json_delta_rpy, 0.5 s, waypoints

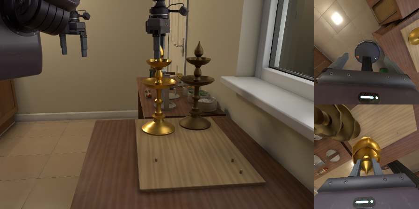R 440 -328 297, 0 0 -100, -97 -25 0, 32. L 373 43 284, 0 0 -100, 0 -100 0, 110. Base. Camera -331 -824 409, 80 52 -31, 55 -84 1

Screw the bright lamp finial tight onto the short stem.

{"right": {"position": {"x": -0.6, "y": -0.1, "z": 0.0}, "rotation": {"roll": 0.2, "pitch": 0.1, "yaw": -66.5}, "grip": 0.00}, "left": {"position": {"x": -0.2, "y": -0.2, "z": 0.2}, "rotation": {"roll": 0.0, "pitch": -0.1, "yaw": 0.0}}, "base": {"forward": -0.1, "left": 0.0, "turn_left": 0.0}}
